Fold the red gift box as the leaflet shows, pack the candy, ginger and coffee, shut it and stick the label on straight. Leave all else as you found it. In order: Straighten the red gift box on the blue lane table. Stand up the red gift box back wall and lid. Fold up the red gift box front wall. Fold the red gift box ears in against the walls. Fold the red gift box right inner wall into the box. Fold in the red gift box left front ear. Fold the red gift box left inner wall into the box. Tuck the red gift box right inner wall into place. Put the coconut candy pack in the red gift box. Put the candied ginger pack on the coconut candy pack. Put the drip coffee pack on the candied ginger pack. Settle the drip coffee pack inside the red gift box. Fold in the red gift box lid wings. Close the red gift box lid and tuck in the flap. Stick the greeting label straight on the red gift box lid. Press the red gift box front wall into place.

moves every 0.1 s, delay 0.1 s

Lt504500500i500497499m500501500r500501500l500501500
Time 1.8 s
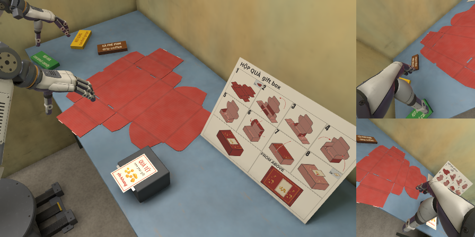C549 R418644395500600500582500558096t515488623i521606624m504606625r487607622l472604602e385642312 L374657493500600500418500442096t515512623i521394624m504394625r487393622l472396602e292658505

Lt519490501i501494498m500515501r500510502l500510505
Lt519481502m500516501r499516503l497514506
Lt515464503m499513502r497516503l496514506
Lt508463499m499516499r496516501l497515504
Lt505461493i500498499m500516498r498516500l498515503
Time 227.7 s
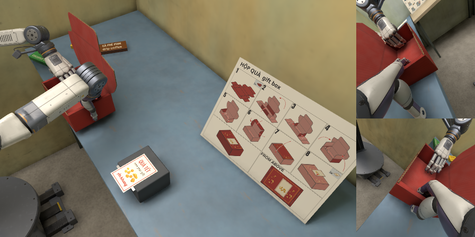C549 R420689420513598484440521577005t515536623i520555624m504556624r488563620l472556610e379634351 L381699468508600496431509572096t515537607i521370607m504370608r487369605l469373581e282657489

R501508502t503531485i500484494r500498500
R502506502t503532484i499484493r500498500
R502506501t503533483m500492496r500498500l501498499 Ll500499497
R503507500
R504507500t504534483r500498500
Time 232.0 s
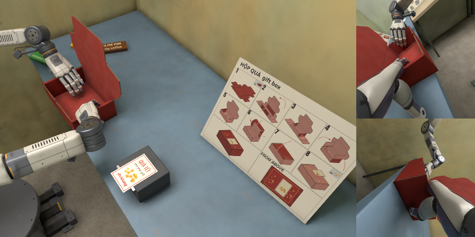C549 R422693421522576561427472562019t515529625i521564625m504562626r488562622l473565609e365651338 L381699468506600497432506573096t515537607i521370607m504370608r487369605l469374581e284657489

R503503498t503524492i499488496m500494497r500496499 Ll500498496
R503502498t504536484i499481493m500491495r500494498
Rt504536483i499482493m500490495r500494497l500498500
R503506499i500484494r501494498l500497499
R503510499m501492496
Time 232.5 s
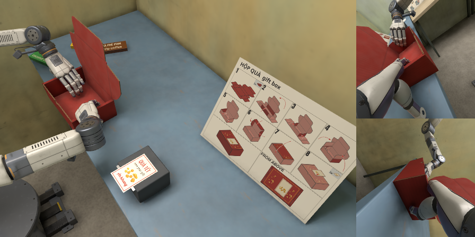C549 R423693421523577560427473562013t515533624i520560624m504560625r487559622l473561609e366650337 L381699468507600497432507573096t515537607i521370607m504370608r487369605l469373580e283657489

R503514498i500486494
R503518498
R502516498
R502512498 Ll500499498
R502507498
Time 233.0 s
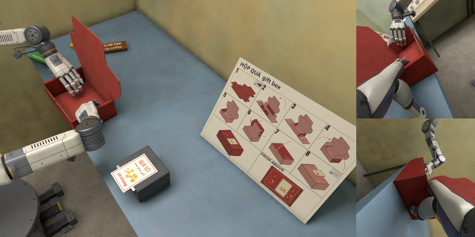C549 R423693421523576560427473563012t515533624i521560624m505559625r488559622l472561609e366650337 L381699468506600497431506573096t515537607i521370607m504370608r487369605l468373580e284656489

R502503498
R502501499
hold
R502505499
R502509499
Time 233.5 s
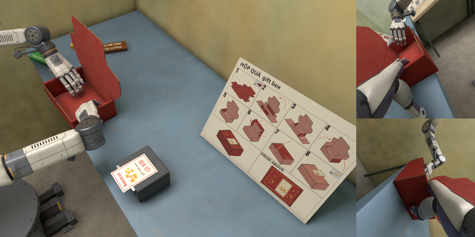C549 R423693421523577560427473563011t515533624i521559624m505559625r488559622l472560609e365650337 L381699468507600497432507573096t515537607i521370607m504370608r487369605l469373581e283657489

R502514498
R502518498
R502516498
R502511498
R502506498
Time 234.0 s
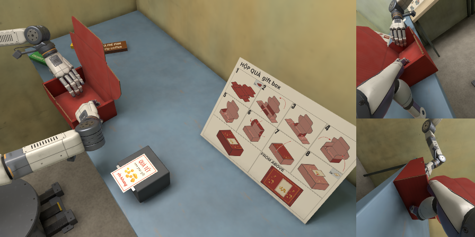C549 R423693421523576560427473563011t515533624i521559624m505559624r488559622l472561609e366650337 L381699468506600497432506573096t515537607i521370607m504370608r487369605l469373581e284656489

R502501498
R502500499
hold
R502504499
R502508498
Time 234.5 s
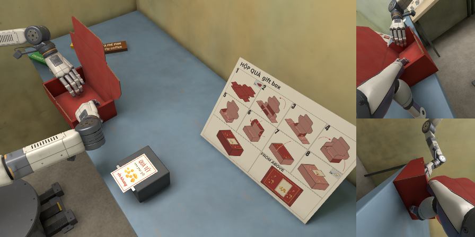C549 R423693421523577560427474563011t516533624i521559624m505559624r488558622l472560609e365651337 L381699468507600497432507573096t515537607i521370607m504370608r487369605l469373581e283657489

R502513498
R502518498 Ll501499498
R502519498
R502519498
hold
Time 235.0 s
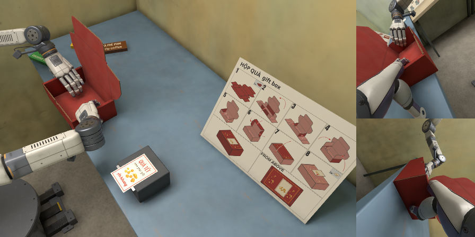C549 R423693421524576560427473563011t515533624i521559624m505559624r488558622l472560609e365650338 L381699468506600497431506573096t515537607i521370607m504370608r487369605l469373581e284656489

hold
R502514498 Ll500498497
R502509498
R502504498
R502500498 Ll501500499
R502499499 Ll502501500
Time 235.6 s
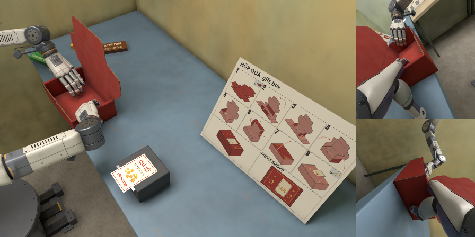C549 R423693421523577559427474563011t515534624i521559624m505559624r488558622l472560609e365650337 L381699468506600497432507573096t515537607i521370607m504370608r487369605l468372579e284657489

R502500499
R502504499
R502510498
R502514498 Ll501498497
R502518498 Ll500498496
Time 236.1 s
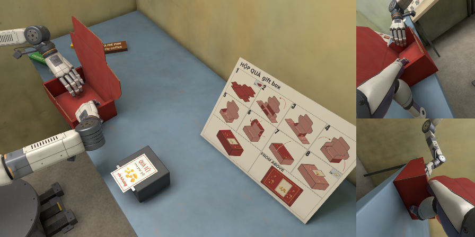C549 R423693421524576560427473563010t515533624i521559623m505558624r488558622l472560609e365651337 L381699468507600497432507573096t515537607i521370607m504370608r487369605l469374582e283657489

R502514498
R502509498 Ll501499498
R502503498
R502499498
R502498498 Ll501499498
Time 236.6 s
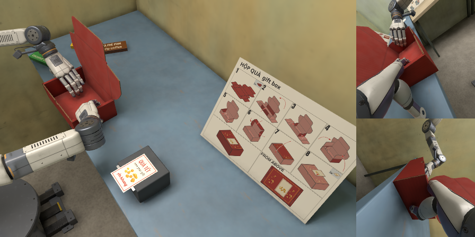C549 R423693421523577559427474563010t515534624i521559623m505558624r488558622l472560609e365651337 L381699468506600497432507573096t515537607i521370607m504370608r487369605l469374582e284657489

R502499498
R502504498 Ll501499497
R502510498
R502514498 Ll500498496
R502518498
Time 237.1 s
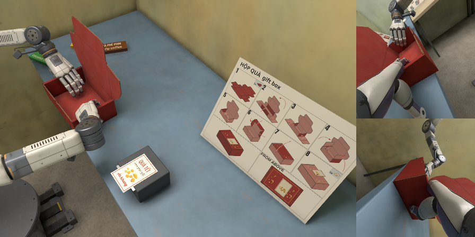C549 R423693421524576560427473563010t515534624i521558623m505558624r488558622l472560609e365651337 L381699468507600497432507573096t515537607i521370607m504370608r487369605l469374582e283657489

R502519498
hold
hold
R502515498504496503500 Ll500498497
R503511497506494504500
R503507497508493505500
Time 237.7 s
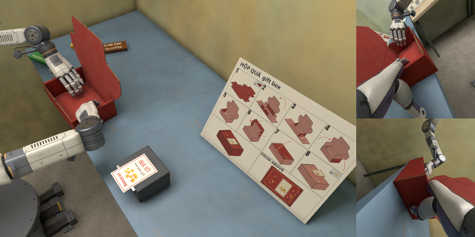C549 R423693421523577560427472563010t515533624i521558623m505558624r488558622l472560609e366650338 L381699468506600497432506573096t515537607i521370607m504370608r487369605l469373581e284656489

R504504497508492505500
R503506496 Ll501500499
R502509496 Ll501500500
R501512495506494504500 Ll501500500
R501515495 Ll501500499
